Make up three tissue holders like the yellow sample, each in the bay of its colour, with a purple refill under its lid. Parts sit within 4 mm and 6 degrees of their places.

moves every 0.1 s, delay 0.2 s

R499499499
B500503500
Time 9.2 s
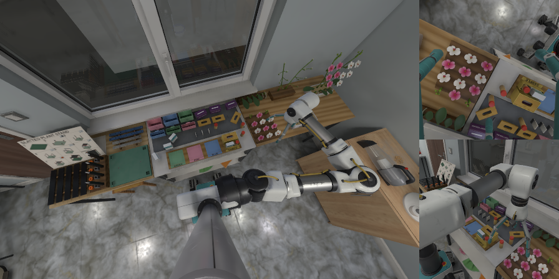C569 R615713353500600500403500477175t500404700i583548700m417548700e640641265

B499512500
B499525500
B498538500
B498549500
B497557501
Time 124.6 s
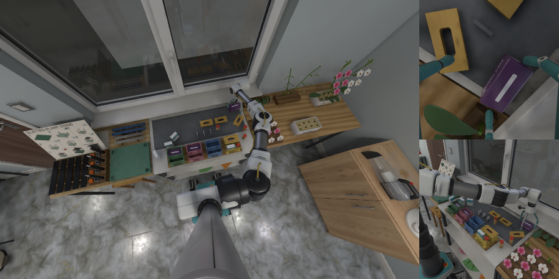C569 R560778435500600500465500594136t500424700i564537700m436537699e573678346

hold
hold
Ri494496501m507496501
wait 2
Ri497498500m504497500
Rm505497500
Ri496499500m506497500
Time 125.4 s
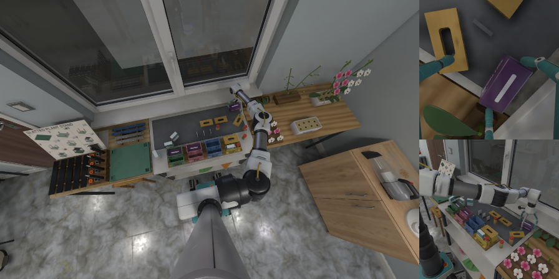C569 R560778435500600500465500594129t500424700i560534700m441534700e573678347

Ri495499500m508498500
Ri494499500m509498500
Ri493500500m509499500
Ri491500500m509500500
hold
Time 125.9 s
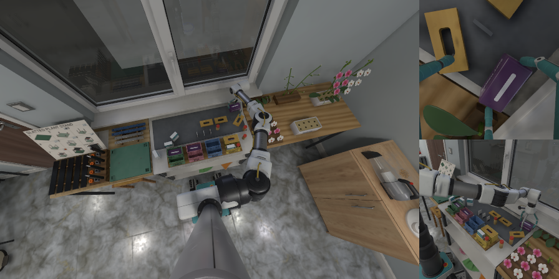C569 R560778435500600500465500594126t500424700i560533700m444531700e573678346

hold
R499488497
R498477495
R493463487500501500500e529479494
R487454476e542475489
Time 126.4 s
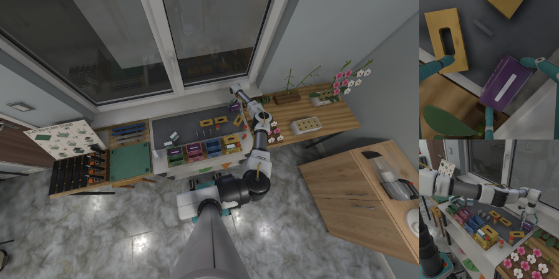C569 R560777435500600500465500594125t500424700i558535700m445532699e574678346

R478455460500502500500
R470463445500502500500
R465473435500502500500
R461480430500502500500
R460485429500502500500
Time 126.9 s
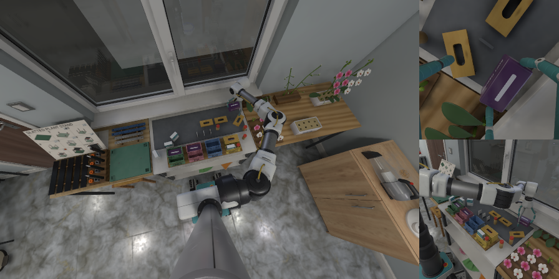C569 R552762421501600501467499595125t500424700i558535700m445532699e593669340

R459488428e526496482
R459489428499502500500e521496485
R459489428499502500500e516497488
R460490428499502500500e513498490
R460489429500502500500
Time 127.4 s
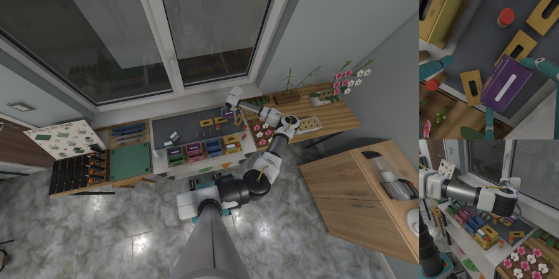C569 R539758398501600501470499595125t500424700i558535700m445533699e603668333

R460490429500502501500
R460490429500502501500
R460490428499502500500
R460490429499502500500
R460492430499502500500e488506508
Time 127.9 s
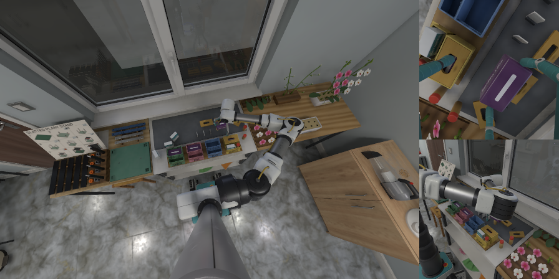C569 R523754369501600502473498596125t500424700i558535700m445533699e605668332

R461495433500502500500
R467502441500502500500
R474508452500502500500
R483514468
R491515482
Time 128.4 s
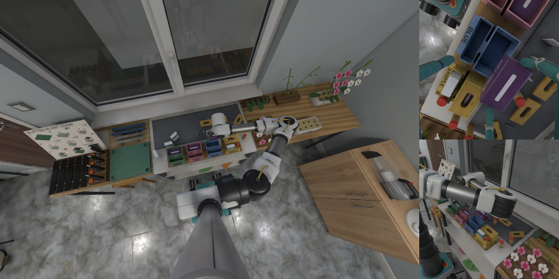C569 R510753345501600502475498597125t500424700i558535700m445533699e599673336

R496512492
hold
hold
hold
hold
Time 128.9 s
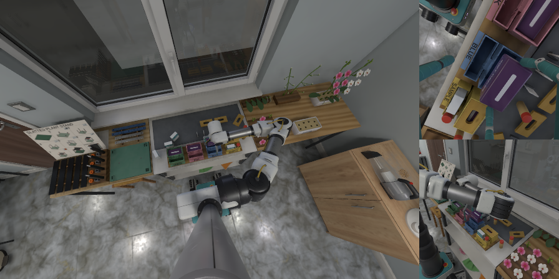C569 R508758341501600502476499597125t500424700i558535700m445533699e597676336

R499499499
hold
hold
R498500500
hold
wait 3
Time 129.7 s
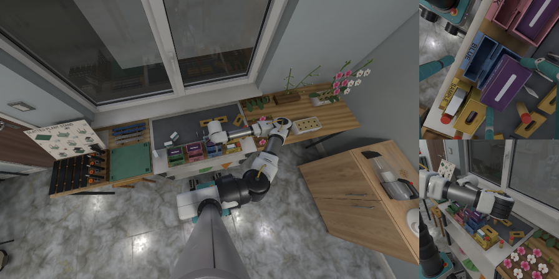C569 R508758341501600502476499597125t500424700i558535700m445533699e597676336

R499503497501501499500
R499508496
R499515495
R499520496501500499500
R500523497
R500524498
R500521498e501507497
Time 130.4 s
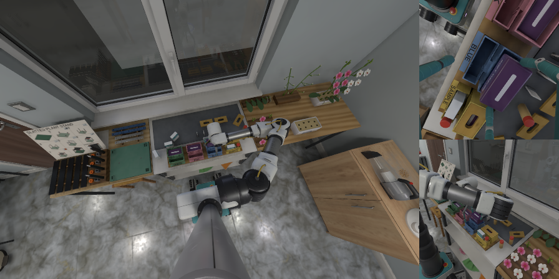C569 R508763341502600502477498597125t500424700i558535700m445533699e596680336

R500517498
hold
R499505498
hold
hold
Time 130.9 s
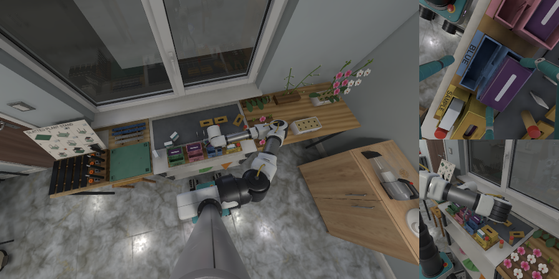C569 R508770340502600503476498597125t500424700i558535700m445533699e596682335

hold
Ri504502500m494503500
Ri505503500m492504499
Ri507504499m492504499
Rm494503500
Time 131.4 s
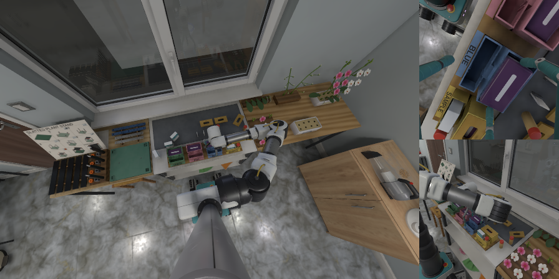C569 R508770340502600503476498597130t500424700i560536700m441535699e596682335

Ri501500500m498501501
Rm499500501
hold
Ri500499500
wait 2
R500492503t500496500i505503500m495503500
R502486509
R507485524499500500500m496502500
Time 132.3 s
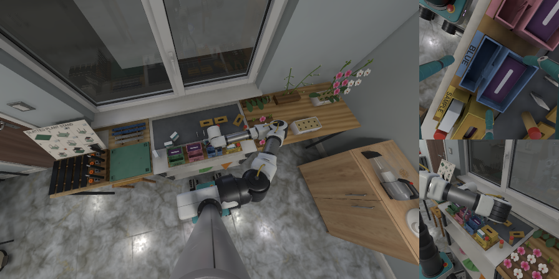C569 R508769341502600503476498597141t500422700i566538700m433539700e596682335

R512489540
R517494555498500500500
R520498564497500500500
R522500568497500500500
R522501570497500500500e498488505
